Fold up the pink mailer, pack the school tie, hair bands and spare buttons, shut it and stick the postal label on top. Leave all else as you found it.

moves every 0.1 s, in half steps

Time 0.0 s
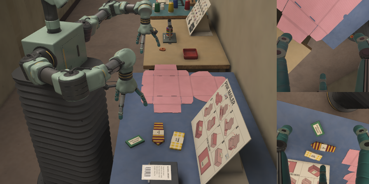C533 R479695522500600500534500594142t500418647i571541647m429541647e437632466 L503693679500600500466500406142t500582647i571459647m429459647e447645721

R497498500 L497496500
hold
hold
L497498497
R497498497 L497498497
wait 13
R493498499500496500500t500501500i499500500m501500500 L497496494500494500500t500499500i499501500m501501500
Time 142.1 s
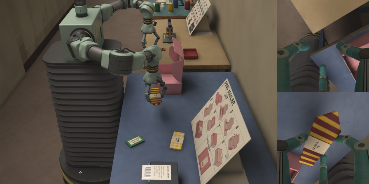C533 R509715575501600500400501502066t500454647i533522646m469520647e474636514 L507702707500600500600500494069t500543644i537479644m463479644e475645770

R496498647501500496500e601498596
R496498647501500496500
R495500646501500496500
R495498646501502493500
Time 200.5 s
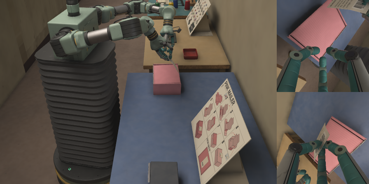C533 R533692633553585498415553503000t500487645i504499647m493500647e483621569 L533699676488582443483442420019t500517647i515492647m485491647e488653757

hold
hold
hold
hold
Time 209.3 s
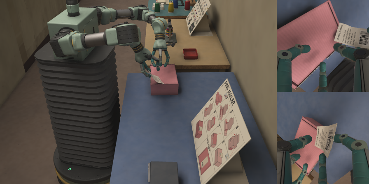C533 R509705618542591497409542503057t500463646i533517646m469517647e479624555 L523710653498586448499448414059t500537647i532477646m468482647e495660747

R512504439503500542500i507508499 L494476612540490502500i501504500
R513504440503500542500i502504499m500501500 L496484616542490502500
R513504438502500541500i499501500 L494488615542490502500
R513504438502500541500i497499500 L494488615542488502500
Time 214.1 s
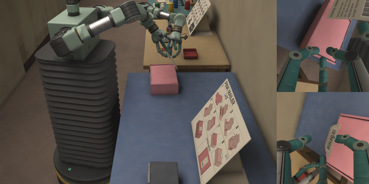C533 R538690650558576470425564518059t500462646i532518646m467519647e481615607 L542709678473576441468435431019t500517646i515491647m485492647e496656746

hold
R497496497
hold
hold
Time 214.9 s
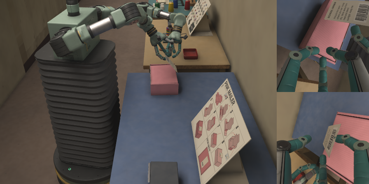C533 R535696649557576469425564519060t500462646i533519647m467519647e482618608 L542709678473576441468435431019t500517646i515491647m485492647e496656747

R465540499
R459536499 L497498494
R453536499 L497504475
R453538499 L495510453
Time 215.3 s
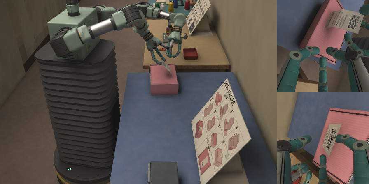C533 R529703649557576469425564519060t500462646i533519647m467519647e483621609 L542709677473576441468435431019t500517646i515491647m485492647e496657746

R458538498i499499499 L495516436
R463540498 L495518428
R467540499 L494518427
R473538499 L492518428
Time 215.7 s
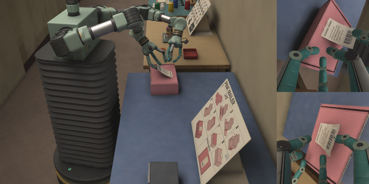C533 R523710649557576469426564519059t500462646i532518646m467519647e483624610 L542712666473576441468435431019t500517646i515491647m485492647e500659740

R477534500e507536504 L487516431
R482530499i500501500e508540500 L482516432501502499500
R489520500i501501500 L475514431
L471512432
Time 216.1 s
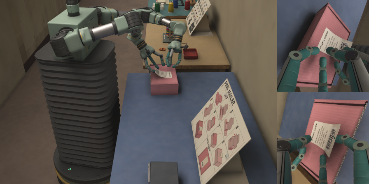C533 R520716650557576469425564519059t500462646i532519646m467519647e484629611 L540716655472577442467436431019t500517646i515491647m485492647e503662735

L467512434
L465510441
L473508456
hold
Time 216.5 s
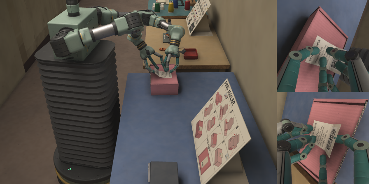C533 R520716650557576469425564519059t500462646i532519646m467519647e484630611 L535718645472577442467436431019t500517646i515491647m485492647e504665731

hold
hold
Ri501500501
hold
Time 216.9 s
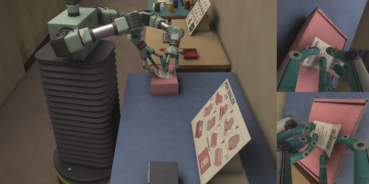C533 R520716650557576469425564519060t500462646i532519646m467519647e484630611 L534718644473577442467436431019t500517646i515491647m485492647e504665731

hold
hold
R499498496 L497496497
hold
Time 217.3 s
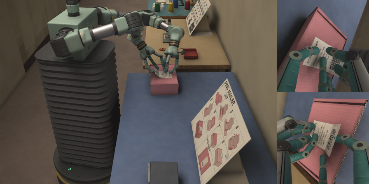C533 R520716650557576469425564519059t500462646i532519647m467519647e484630611 L534718644473577442467436431019t500517646i515491647m485492647e504665731

Ri501500500
R497496497
hold
hold
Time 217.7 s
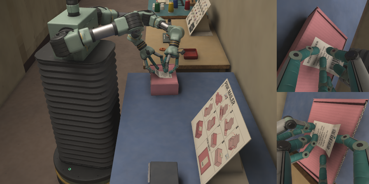C533 R520716649557576469425564519059t500462646i532519647m467519647e484630611 L534718644473577442467436431019t500517646i515491647m485492647e504665731

R506498497i502500499 L496498493500502500500
R514500494 L493502490
L493510490
L494518494500502500500
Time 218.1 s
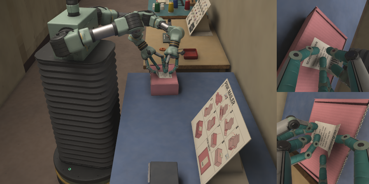C533 R522716649557576469425564519060t500462646i533519646m467519647e484630610 L534719643472577442467436431019t500517646i515491647m485492647e504665730

R500498497 L497522497
Ri501500501 L497524500
L496518499
Ri501499501
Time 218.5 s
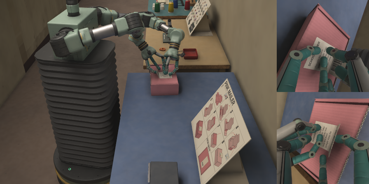C533 R522716649557576469425564519060t500462646i533519646m467519647e485630610 L534722643472576442466435432016t500517646i514495645m485495645e504667729

Lm500496501
Li501494502m499495502
R493496499 Lm499494502
R484496499 Li502492503m499493503
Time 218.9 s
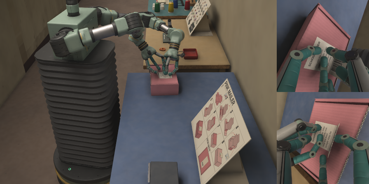C533 R522716649557576469425564519059t500462646i532518647m467519647e485630610 L534722643472576442466435432016t500517646i514496645m486495645e504667729

R477494500i501500500
R476492499 Li502491503m499492503
R480490500 Li503491503m499491503
Li504490503
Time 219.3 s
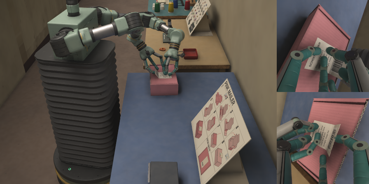C533 R519716649558576470426564519060t500462646i532520648m467519647e484630610 L534722643471576442466435432015t500517646i512495645m486495646e504667729

Li505489504m498490503
Lm498489503
Ri501498499 Li506489504
R496494499 Li506488504m497489503
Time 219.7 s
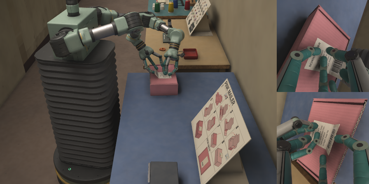C533 R518716649558576470426564519060t500462646i533519647m467519647e484629610 L534722642471576442466435432015t500517646i513494645m486494646e504667729

Ri501498498 L499512501i507488504m497488503
L499516501
R493494499 L499518501i508488504
R487490499 Li508487505m497487503
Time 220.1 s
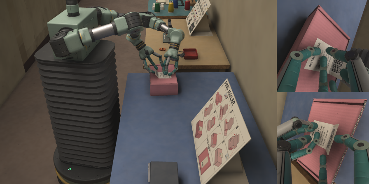C533 R518716649557576470426564519059t500462646i533518646m467519647e484629610 L534722642471576442466435432015t500517646i513493645m486494646e504667729

R482486499i500501501 L499518501i509487505m496487503
R477486497 Li509486505m496486503
R473486496
R469488495 Li510485505m496485503
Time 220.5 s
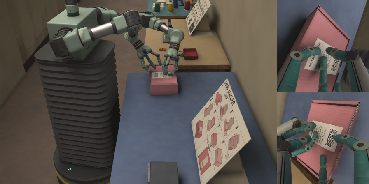C533 R515714649557576469426564519060t500462646i533519647m467519647e484627610 L534722642472576441466435432015t500517646i513493645m486494646e504667729

R472488495 Li511485505
R482492496 Lm495484503
Li512484506
hold
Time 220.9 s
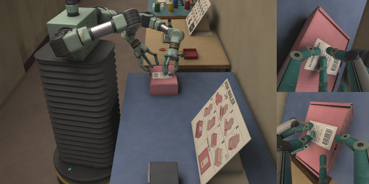C533 R511712648557576469426564519060t500462646i533519647m467519647e483626610 L534722642472576441466435432016t500517646i513493645m486493646e504667729

Li513484506m495484504
Li513483506m495483504
Li514483506
Lm494483504
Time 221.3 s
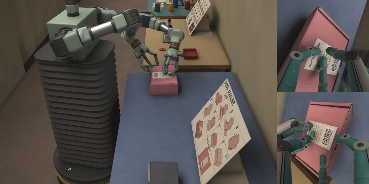C533 R511712648557576469426564519060t500462646i533519647m467519647e483626610 L534721642472576441466435432016t500517646i513493645m486493646e504667729

R500500500 Li515483506
Lm494483504
Li516482506
Lm493482504
Li517482507m493482505
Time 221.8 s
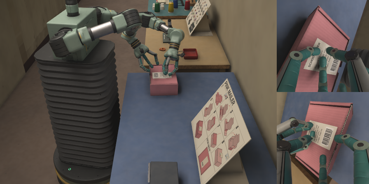C533 R511713649557576469426564519060t500462646i533519647m467519647e483626611 L534721642471576441466435432016t500517646i513492646m486492646e504667729

hold
Li517482507
R499496493 Li518482507m492482505
R485484461
R475472422501500501500 Lm491482504
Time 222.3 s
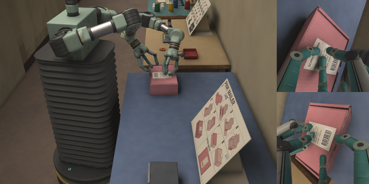C533 R510711646557576469425564519060t500462646i533519647m467519647e483625610 L534721642471576441466435432016t500517646i513492646m487492646e504667729

R469466389504496510500 Li519481506
R472468377507492518500 L496520501
R480476377510488530500 L477518500503496500500m490482504
R487484384512486537500 L458516500503494500500i520481506
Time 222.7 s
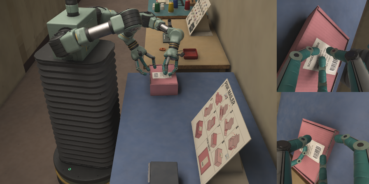C533 R505707626550583475418555518060t500462646i533519647m467519647e484618588 L533721642473576441467435432019t500517646i515490647m487489646e504667729

R495488391513484541500 L441516501
R496490395513484541500 L432520501
R497490397515484539500 L429522498i510485504m487488505
R497492397515484539500 L429526498i503486503m485490505
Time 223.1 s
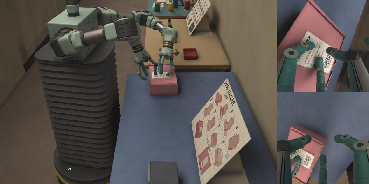C533 R505706609531594486406533513060t500462646i533519647m467519647e479618558 L525720643476576440467436431031t500517646i531487650m489485646e501667736

R497494397516484541500 L431528497i497488502m485491505
R499494398516482541500 L439528499i493490501m484492505e492510509
R499494398516482541500 L453526499i491491501m484492506
R499494404513484538500 L469522500i488491500m485490506
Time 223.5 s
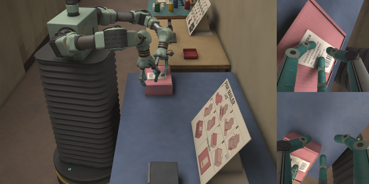C533 R504705592509600497401509505060t500462646i533519647m467519647e469620538 L518720642476576440466435431028t500517646i529491650m487489646e499667739

R499494432510488527500 L480508500i485488499m484491506
R498496465 L484494502i483488498m485491506
L487490502i488489498
Li492493498m487492504
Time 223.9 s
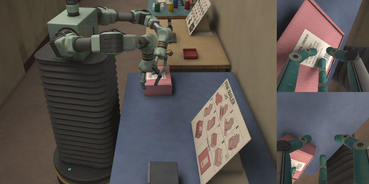C533 R504705586500600501400500501060t500462646i533519647m467519647e465622532 L517719642473576441468435431028t500517646i512482648m477485651e499667739

Li494495498m492495502
Li497499499m497499500
Li502506499m501500499
Li503507500m503502499
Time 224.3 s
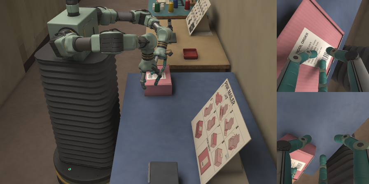C533 R503705586500600500400500501060t500462646i533519647m467519647e465622532 L516719643473576441468435431028t500517646i510484646m475485650e499666739

L500480508t500508500i511503500m497498498
L506446525t500516500i518498500m492496497
L513422552t500518500i519495500m491496497
L521422579m494498498
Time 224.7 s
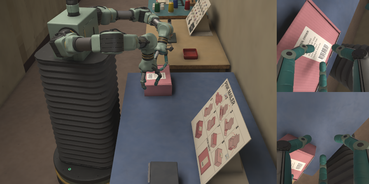C533 R504705586500600500400500501060t500462646i533519647m467519647e465622532 L518711648473576441468435431053t500534647i528483647m469482647e498663742

L525438597t500506500i507497500
L527452607
L528458611
L527460613
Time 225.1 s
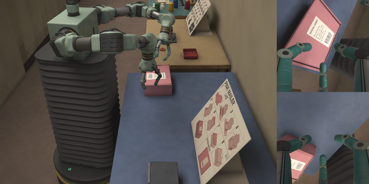C533 R504705586500600500400500501060t500462646i533519647m467519647e465622532 L523704666473576441468435431059t500538647i532481647m467481647e492657752

L527460613
L527460613
L522468592
L512480556
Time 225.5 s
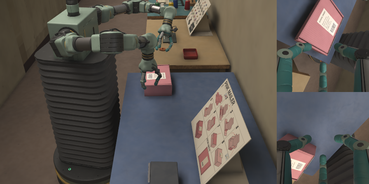C533 R504705586500600500400500501060t500462646i533519647m467519647e465622532 L527698684473576441468435431059t500538647i532481647m467481647e486653759

hold
hold
hold
hold
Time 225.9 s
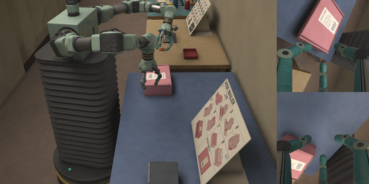C533 R504705586500600500400500501060t500462646i533519647m467519647e465622532 L528697685473576441468435431059t500538647i532481647m467481647e485652760

hold
L485506458500500497500
L472514417501500496500
L462522382501500493500
L459524373500500492500e538518459
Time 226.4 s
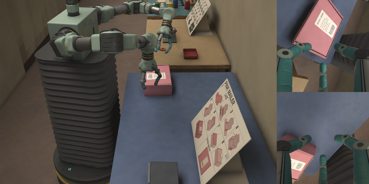C533 R504705586500600500400500501060t500462646i533519647m467519647e465622532 L525700675474577442467436430059t500538647i532481647m467481647e488654757

L459524373500500492500
L458526375499500493500
L459530376499500493500
L459538379499500493500
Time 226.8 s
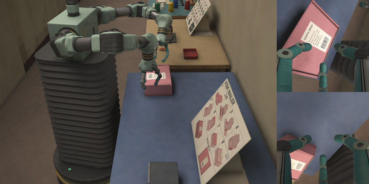C533 R504705586500600500400500501060t500462646i533519647m467519647e465622532 L518705654478578442464438430059t500538647i532481647m467481647e495657748

L462556390
L466572408
L477568441
L487550470
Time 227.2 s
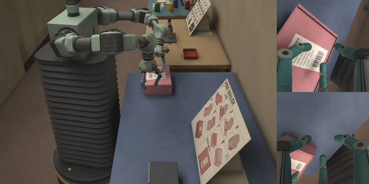C533 R504705586500600500400500501060t500462646i533519647m467519647e465622532 L513715638479578442463438431059t500538647i532481647m467481647e500665738

L494532492
L497526500
L499516501
Lm500499500
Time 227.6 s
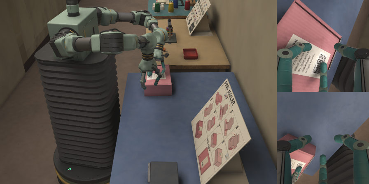C533 R503705586500600500400500501060t500462646i533519647m467519647e465622532 L513720637479578441463438431058t500538647i532482646m467484646e500667737

Lm500496501
Lm500495501
Lm500494501
Lm500493501
Lm500493502
Li501498501m500492502
L497484503m500491502
L499448513
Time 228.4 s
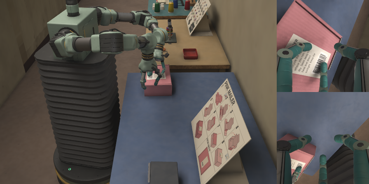C533 R503705586500600500400500501060t500462646i533519647m467519647e465622532 L512720637479578442463438431058t500538647i533481647m468484646e500667737

L500420534i500499500m499491501
L503406559m499499500
L502416581i500501499m499504499
L504430596m500505499
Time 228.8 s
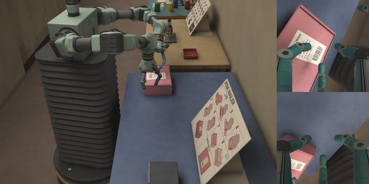C533 R504705586500600501400500501060t500462646i533519647m467519647e465622532 L513707645480578441463439431061t500538647i533481647m467478647e497660744

L505440603
L510446607
L510448607
L508450609
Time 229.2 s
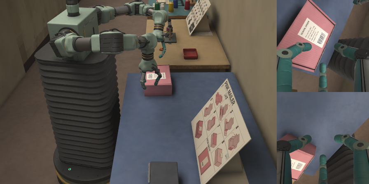C533 R504705586500600500400500501060t500462646i533519647m467519647e465622532 L515698662480578441463438431060t500538647i533481646m467481647e488654756

L505456589
L501472554
hold
L499496501
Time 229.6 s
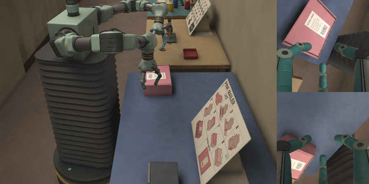C533 R503705586500600500400500501060t500462646i533519647m467519647e465622532 L516693674480578441463438431060t500538647i533481646m467481647e482651762

hold
hold
hold
hold
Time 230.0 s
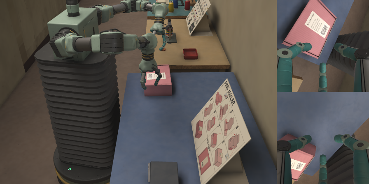C533 R504705586500600500400500501060t500462646i533519647m467519647e465622532 L516693674479578441463438431060t500538647i533481646m467481647e482651762

hold
hold
hold
hold
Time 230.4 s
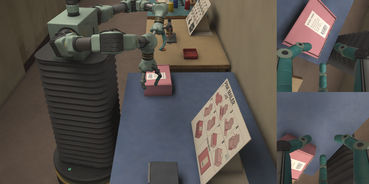C533 R504705586500600500400500501060t500462646i533519647m467519647e465622532 L516693674479578441463438431060t500538647i533481646m467481647e482651762

hold
hold
hold
hold
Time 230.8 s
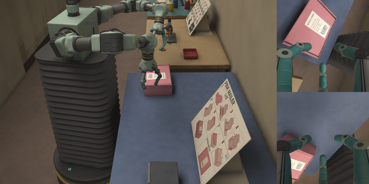C533 R504705586500600500400500501060t500462646i533519647m467519647e465622532 L516693674479578441463438431060t500538647i533481646m467481647e482651762

done
